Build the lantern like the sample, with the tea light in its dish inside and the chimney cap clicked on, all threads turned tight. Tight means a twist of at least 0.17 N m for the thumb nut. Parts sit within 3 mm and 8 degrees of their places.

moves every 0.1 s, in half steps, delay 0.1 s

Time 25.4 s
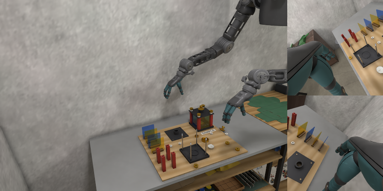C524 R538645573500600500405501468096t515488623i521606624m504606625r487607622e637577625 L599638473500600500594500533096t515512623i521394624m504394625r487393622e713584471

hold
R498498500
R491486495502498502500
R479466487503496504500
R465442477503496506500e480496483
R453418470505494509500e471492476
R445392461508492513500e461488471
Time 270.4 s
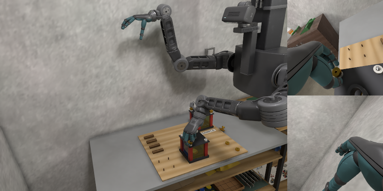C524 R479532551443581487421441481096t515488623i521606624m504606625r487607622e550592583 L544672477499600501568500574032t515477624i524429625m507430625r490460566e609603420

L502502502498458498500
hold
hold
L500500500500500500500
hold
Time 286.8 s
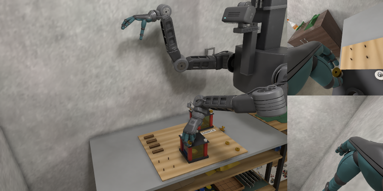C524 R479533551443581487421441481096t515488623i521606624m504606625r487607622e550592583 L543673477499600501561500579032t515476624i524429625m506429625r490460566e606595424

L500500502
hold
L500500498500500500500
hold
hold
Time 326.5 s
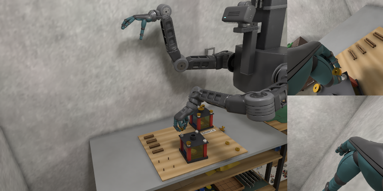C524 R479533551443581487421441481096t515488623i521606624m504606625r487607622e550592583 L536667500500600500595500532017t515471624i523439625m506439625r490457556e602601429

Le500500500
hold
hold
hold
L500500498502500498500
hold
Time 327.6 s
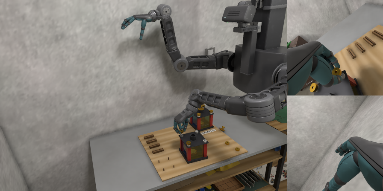C524 R479533551443581487421441481096t515488623i521606624m504606625r487607622e550592583 L536670500500600501595500532017t515471624i523439625m506439625r490457556e603603429

L500514500
L500508500
L500504500m500509496
Lt501484495
hold
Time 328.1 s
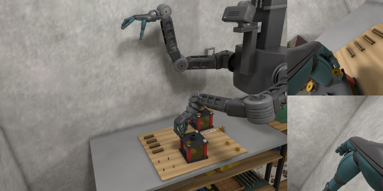C524 R479533551443581487421441481096t515488623i521606624m504606625r487607622e550592583 L536672500500600501595500532017t515471624i523439625m506439625r490457556e603604429

hold
L502500500500542500500e518488472
L502502500500582500500
L502502498500600500500e539478447
L502502500500598498500e527462463
L502502498500586498500i499508498m499509496
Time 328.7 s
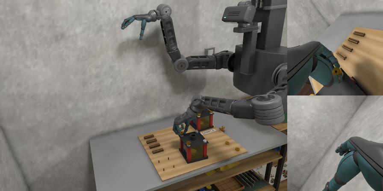C524 R479533551443581487421441481096t515488623i521606624m504606625r487607622e550592583 L536673500501600500599499486017t516471624i523438625m506439625r490457556e608601422

Re500502500 L502500498502572500500e509474491
L500502498502564500500
L498502498500562500500
L500500498500562500500
L500500500500562500500e497560506
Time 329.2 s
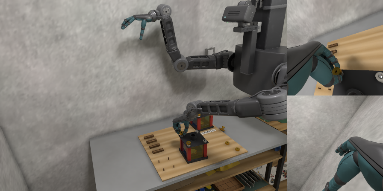C524 R479533551443581487421441481096t515488623i521606624m504606625r487607622e550592583 L536672500500600500569500428017t517470624i524438625m505439625r490457556e610596419

L498500500500566500500e498586512
L498500498500576498500e488588531
L498502498498588498500t498485495
L498502498498598498500
L498500498500604500500
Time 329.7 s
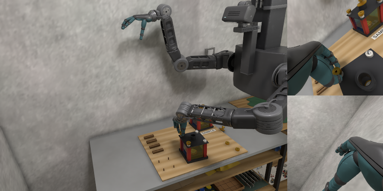C524 R479533551443581487421441481096t515488623i521606624m504606625r487607622e550592583 L536673500500600499511499401016t517470624i524438626m505440625r490457556e607613425

L496500499500604500500e443498597
L496500499498604500500t497486496i499509497
L496500499496604499500
L498500500498604500500
L500500500498606500500e470478611
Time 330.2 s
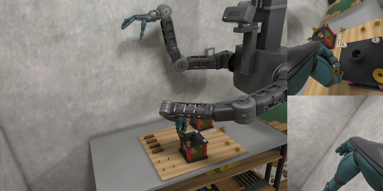C524 R479533551443581487421441481096t515488623i521606624m504606625r487607622e550592583 L536673500499600500427499432016t516470624i524438625m505439625r490457556e594613449

L498500500496606499500
L498500502496604499500
L500498502496596499500
L500498502498564500500
L498500502
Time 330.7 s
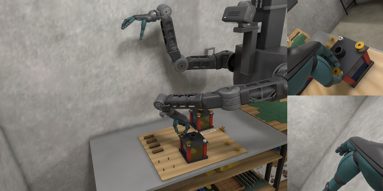C524 R479533551443581487421441481096t515488623i521606624m504606625r487607622e550592583 L536673500499600500401499517016t515470624i524438625m505439625r490457556e589609470

hold
hold
Lt499490497i498507498m500508497
L500500502498498500500t499496499i499502499m500503499
L500500502498496500500t500501500i500499500m500499500
L498500502500488500500t500503500i501497500m500497500
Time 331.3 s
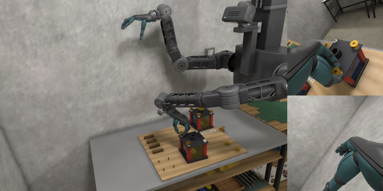C524 R479533551443581487421441481096t515488623i521606624m504606625r487607622e550592583 L536673500500600500404500528017t515470624i524438625m505438625r490457556e589609471

L498500502500454500500t500505500i501495500m500495500e503502490
L498500500500418500500t500507500i500493500m500492500r500502504
L498500498498398500500t500504501i499493500r500501505
L501500496500394500500i499497500m501497500r500501505e514514407
L502500496502392500500r500501505
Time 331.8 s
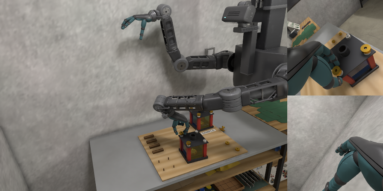C524 R479533551443581487422441481096t515488623i521606624m504606625r487607622e550592583 L535673500499600499403499478032t515477624i524430625m506430625r490458559e590611465

L502498496502392500500r500501505
L502500498502394500500r500501504e543514385
L502498500502394500500
L502500500502394500500
L502500498502396500500e556496410
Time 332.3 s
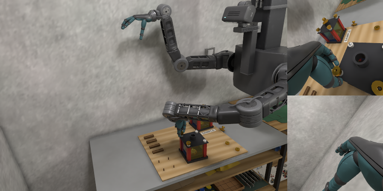C524 R479532551443581487421441481096t515488623i521606624m504606625r487607622e550592583 L536673499500600499463499407033t515477625i524429625m506430625r490460566e600614436

L502500500502404500500e546474427
L502498500502412500500e533460446
L502500500502420500500
L502500500502426500500
L504500502502430500500e512482483
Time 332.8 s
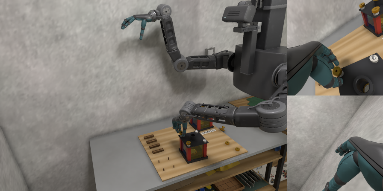C524 R479532551443581487421441481096t515488623i521606624m504606625r487607622e550592583 L536672499501600499546499411033t515477625i524429625m506430625r490460566e611607419

L502498502500430500500
L502500502500428500500
L500500502500426500500
L500500500500420500500
L498498502500408500500
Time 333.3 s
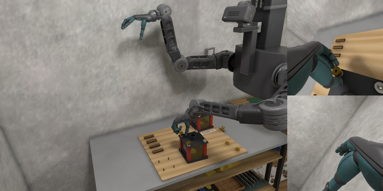C524 R479533551443581487421441481096t515488623i521606624m504606625r487607622e550592583 L536673499501600500590499456033t515477625i524429625m506430625r490460566e612605418

L498498502500398500500
L500500502500392502500e455526565
L500500502500392502500
L498500502500392500500e455526583
L498500502498392498500
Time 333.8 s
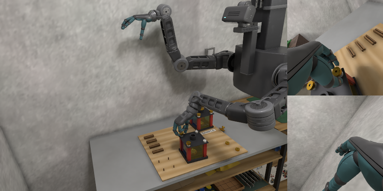C524 R479533551443581487421441481096t515488623i521606624m504606625r487607622e550592583 L536672500500600501590500543033t515477625i524429625m506430625r490460566e603612430

L500500502498392498500e460510594
L502502502498412498500e468486573
L500498500498454500500
L500500498498486500500
hold
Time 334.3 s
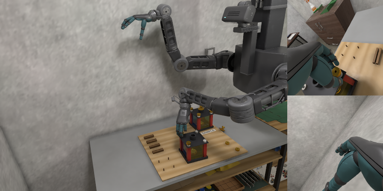C524 R479532551443581487422441481096t515488623i521606624m504606625r487607622e550592583 L536672500499600501534500594033t515477625i524429625m506430625r490460566e594613449

hold
hold
Le498490500
L500500502t500493500i500505500m500505500
hold
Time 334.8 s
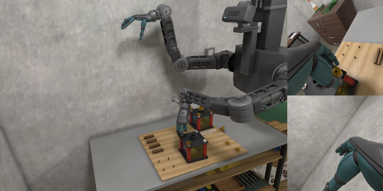C524 R479533551443581487421441481096t515488623i521606624m504606625r487607622e550592583 L536672500500600500533500594033t515477625i524429625m506430625r490460566e594613449

Lt500493500i500505500m500505500
Lt500494500i500505500m500505500
Lt500494500i500505500m500501500
Lt500499500i500506500
Lt500494498i499502499m500504498
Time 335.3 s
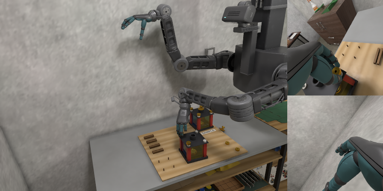C524 R479533551443581487421441481096t515488623i521606624m504606625r487607622e550592583 L536672500500600500533500594019t515470625i524436626m507435626r490460566e594612449

Lt501488496i499505498m500507497r500500498
L500500500502506500500t501485495i499505498m499508497r500500497
L500500500500542500500i499506498e509480465
L500500498500582500500r500500497
L500500498500604500500m500507498r500500497e529464419
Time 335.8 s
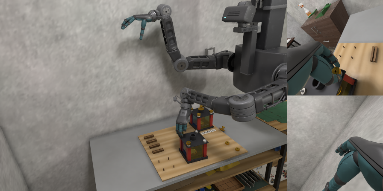C524 R479533551443581487421441481096t515488623i521606624m504606625r487607622e550592583 L536672500500600500551500586017t515468625i524437625m506436625r490460563e595611447

L500500498500608500500t501486496i499506498
L500500498500608500500t501484495i499507498m500507498r500499497e543470419
L500500498500608500500t501482494i499508498m500508497
L498500498500608500500t501481494r500499497
L498500498500604500500e537472450
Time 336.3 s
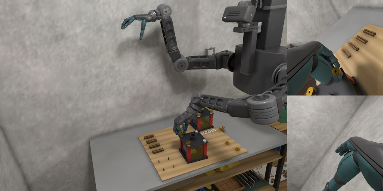C524 R479533551443581487421441481096t515488623i521606624m504606625r487607622e550592583 L536672500500600500600500507017t515468625i524437625m506436625r490459559e604603426

L498500498502590500500r500499498e522460471
L498500498502576500500
L498500498502568500500
L496500499500566500500
L496500499500562500500
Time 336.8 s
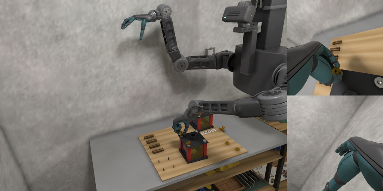C524 R479533551443581487421441481096t515488623i521606624m504606625r487607622e550592583 L536672500500600500578500437017t516468625i524437625m506436625r490457556e610596419

L496500499500562500500e500542502
L496500501500566500500e499574508
L496500501500574500500t499482494r500499499e495594522
L496500501500582500500
L496500501500592500500
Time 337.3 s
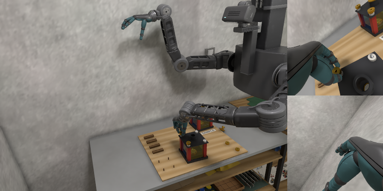C524 R479533551443581487421441481096t515488623i521606624m504606625r487607622e550592583 L536672499500600499527499404017t516468625i524437625m506437625r490457556e610609421

L496500501500602500500
L496500501500608500500
L498500502498608500500
L498500504498608500500
L498500504498608500500e454478619
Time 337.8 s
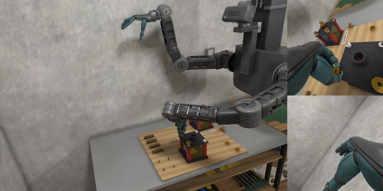C524 R479533551443581487421441481096t515488623i521606624m504606625r487607622e550592583 L536673499499600501440500420016t516468625i524437626m506437625r490457555e598615440

L498500504496610499500
L499498504496610499500t498482494i498509497
L500498502496608499500
L500500502498604500500t498485495i498508497m500506498
L500498502498572500500t500494498i500503499m500503499
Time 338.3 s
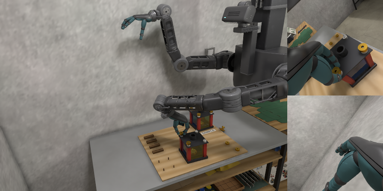C524 R479533551443581487421441481096t515488623i521606624m504606625r487607622e550592583 L536673500499600501400499505016t515468624i524437625m506436625r490457555e590610467

L502498502t501501500i500499500m500499500
Lt501503500i500497500m500498500
L500500502498496502500t500504500i500495500m500496500
L500500502498464500500t500508500i500493500m500493500r500502504
L500500498500422500500i500495500m500495500r500503506e502508470
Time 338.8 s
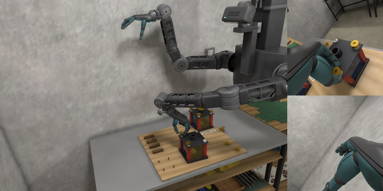C524 R479533551443581487421441481096t515488623i521606624m504606625r487607622e550592583 L536672500499600501403499523024t516472625i524432625m506433625r490457555e589609471

L501500496500398500500t500504500i500498500m500498500r500502507
L499500496500394500500r500501506
L500502498502394500500r500500505e522518396
L502500498502394500500
L502498496502392498500
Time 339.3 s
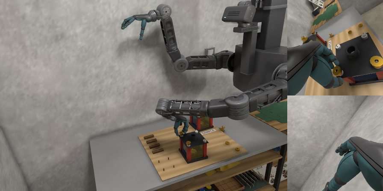C524 R479533551443581487421441481096t515488623i521606624m504606625r487607622e550592583 L535673500499600499422498438033t516477625i524429625m506429625r490459565e592613455

L502500498502392500500t499500500e551518390
L502500500502392500500
L502500500502394500500
L502500500504400501500e550490424
L502500500502410502500
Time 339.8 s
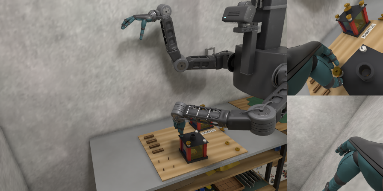C524 R479533551443581487421441481096t515488623i521606624m504606625r487607622e550592583 L536672500500600499506499400033t515477625i524429625m506429625r490459566e606616428

L502498500502416502500
L502500502502422500500
L502500502502426498500e514488482
L502500500502426498500
L502500500500422500500
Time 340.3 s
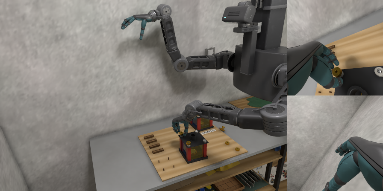C524 R479533551443581487421441481096t515488623i521606624m504606625r487607622e550592583 L536672500500600500571500430033t515477625i524429625m506429625r490459566e613611418

L500500500500420500500
L500500502500412500500
L498500502500402500500
L498500504500394502500e460526557
L498498504500392502500
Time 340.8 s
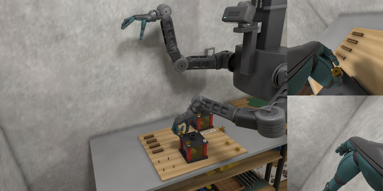C524 R479533551443581487421441481096t515488623i521606624m504606625r487607622e550592583 L536673500501600500600499502033t515477625i524429625m506429625r490459566e611615421

L500500502500392500500e453524581
L500500502500392500500
L500500502500394498500e460520592
L500500502500394498500e458488587
L500500500498424498500e468472562
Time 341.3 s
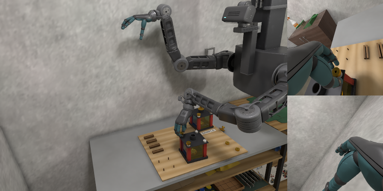C524 R479533551443581487421441481096t515488623i521606624m504606625r487607622e550592583 L536673500500600502555499583033t515477625i524429625m506429625r490459566e600622441

L500498500498466500500
hold
hold
L500500500500500500500e498492498
Lt500494500i500505500m500505500e496486499
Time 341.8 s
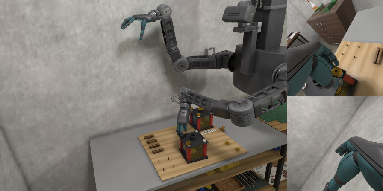C524 R479533551443581487421441481096t515488623i521606624m504606625r487607622e550592583 L536672500500600501533499594033t515477625i524429625m506429625r490459566e595618449

hold
Li500505500m500505500
L500502500t500495500i500505500m500505500
Lt500496500i500505500m500505500
Lt500495500i499505500m501500500
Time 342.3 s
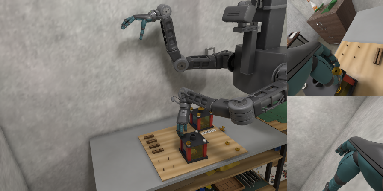C524 R479533551443581487421441481096t515488623i521606624m504606625r487607622e550592583 L536672500500600501533500594020t515471625i524436626m506435626r490459566e595616449

Lt500496499i499502500m500502499
Lt501489496i499504498m500505497r500500498
L500500500500508500500t501487496i499506498m500507497r500500497e499490494
L500500500500544500500i499506498e502462466
L500500500500582500500i499507498m500507498r500500497
L502500498500602500500m500508498r500500497
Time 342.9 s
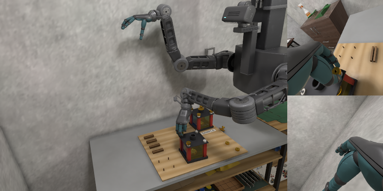C524 R479533551443581487421441481096t515488623i521606624m504606625r487607622e550592583 L536672500500600501552500586018t515469624i524437625m506436625r490459563e595613446

L500500498500606500500t501487496
L500502498500606502500t501485495i499508498m500508497r500499497
L500502498500606502500t501483495m499509497e548476422
L500502498500608500500t502482494r500499497
L500502498500604500500i498508497
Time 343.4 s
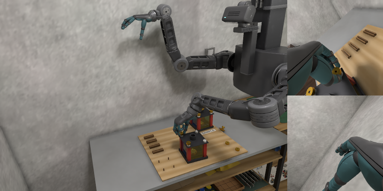C524 R479533551443581487421441481096t515488623i521606624m504606625r487607622e550592583 L536673500499600500600501507017t515469624i525437625m506437625r490458559e605606426

L500502498502590500500r500499498e529476463
L500502498502578500500
L498502498500570500500t500484495m501509496r500499499
L498502498500566500500t500485496m501508497
L498502498500566500500t499487496i499507498m501507497
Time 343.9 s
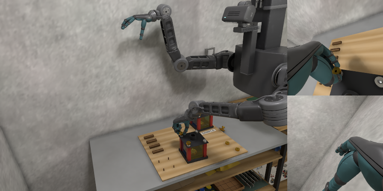C524 R479533551443581487421441481096t515488623i521606624m504606625r487607622e550592583 L536673500499600500577501436017t516469624i524437625m506437626r490457556e611600418

L498500500500566500500t499485496i498508498m500508497
L498500500500570500500t500483495i498509498e494570517
L498502500500578500500e492592529
L498502500500586502500t500482494
L498502500498596502500
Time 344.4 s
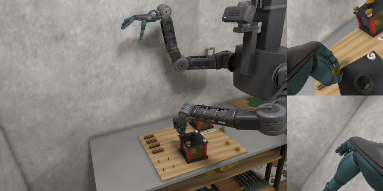C524 R479533551443581487421441481096t515488623i521606624m504606625r487607622e550592583 L536673500500600501523501403017t516469624i524437626m506437625r490457556e610612421

L498502500498604500500
L498502500498608500500
L498502502498608500500e441482609
L498502502498608502500
L498502502498608502500e456474619
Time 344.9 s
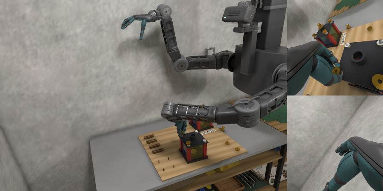C524 R479533551443581487421441481096t515488623i521606624m504606625r487607622e550592583 L536673499499600502436501423017t516469624i524437626m506437626r490457556e597615442

L500502502496610501500t499484495
L500502502496610501500
L500502500496608501500
L500502500496598499500t499488497i499507498m500506498
L500502500496560499500t500497499i500502499m500502499
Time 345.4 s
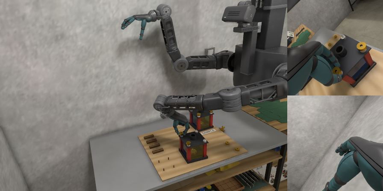C524 R479533551443581487421441481096t515488623i521606624m504606625r487607622e550592583 L536673500499600503400499509017t515469624i524437626m506437626r490457556e590610468

Lt501501500i500498500m500499500
L500502500498500502500t501503500i500496500m500497500
L500500500498488502500t500505500i500494500m500495500
L500500500498452500500t500508500i500493500m500493500r500502504
L500500498498414500500t499505500i500496500m500495500r500503506e503510462
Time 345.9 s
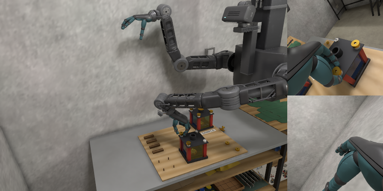C524 R479533551443581487421441481096t515488623i521606624m504606625r487607622e550592583 L536673500500600502402499519026t516473624i524432626m506432626r490457556e590609471

L501500496500396498500m500498500r500503507
L501500496502394498500r500501506
L500500498502394498500i500501500e528520391
L500500500500394500500
L502500498500394500500r500500501
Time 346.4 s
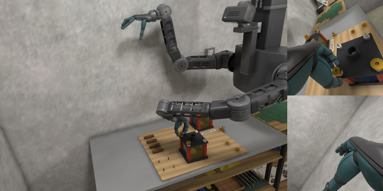C524 R479533551443581487421441481096t515488623i521606624m504606625r487607622e550592583 L536673500499600501426500433033t515477624i524429626m506429626r490460565e593614453

L502500498502392500500e555516388
L502500498502392498500
L502498500502396500500
L502500500502404500500e550486428
L504500501504412501500
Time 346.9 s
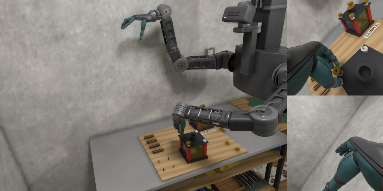C524 R479533551443581487421441481096t515488623i521606624m504606625r487607622e550592583 L536673499500600500512500401033t515477624i524430626m506429626r490460566e607617427

L502498500502418500500
L502500502502422500500
L502500502502426500500e512490485
L504500502502426498500
L502500502500422498500
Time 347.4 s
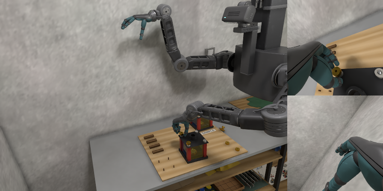C524 R479533551443581487421441481096t515488623i521606624m504606625r487607622e550592583 L536673499499600501574501433033t515477624i524430626m506429626r490460566e614611417

L500500502500420500500
L498500502500410500500
L498500502500400500500e468526544
L498498504500394500500
L498498502500392500500e454524573
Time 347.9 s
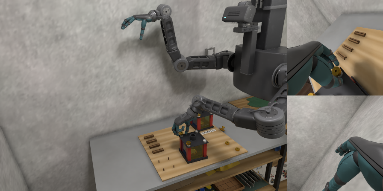C524 R479533551443581487421441481096t515488623i521606624m504606625r487607622e550592583 L536673500500600501600500507033t515477624i524430626m506429626r490460566e610616422

L500500502500392500500
L500500502498392500500e456526593
L500502502500392498500e458512591
L500500502500400498500e459480581
L500498500498436498500
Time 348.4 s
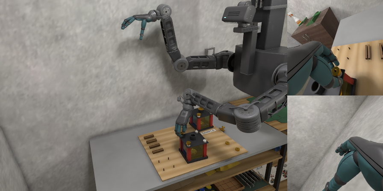C524 R479533551443581487421441481096t515488623i521606624m504606625r487607622e550592583 L536673500499600502551499586033t515477624i524430626m506429626r490460566e599622443

Le489488521
hold
hold
L498500500e498490498
Lt500495500i500506500m500506500e496486499
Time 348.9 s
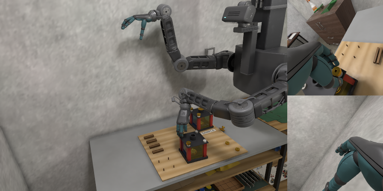C524 R479533551443581487421441481096t515488623i521606624m504606625r487607622e550592583 L536673500500600500534500594033t515477624i524430626m506429626r490460566e596619449

hold
Lt500495500i500507500m500506500
Lt500495500i500507500m500506500
Lt500496500i500507500m500506500
Lt500500499i499503499m500502499
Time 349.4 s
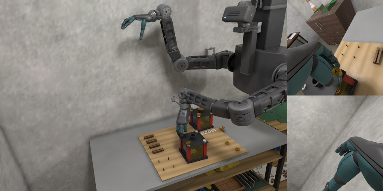C524 R479533551443581487421441481096t515488623i521606624m504606625r487607622e550592583 L536673500500600500534500594020t515471625i525437626m507436626r490460566e595617449

Lt501493498i499504498m500504498r500500499
Lt501486496i498507497m499506496r500500497
L500500502500506500500t502482495i498510497m499509496e499490496
L500500502500542500500r500500497e502460466
L500500500500582500500t501484495i498510497m500510496r500500497
L502500496500602500500
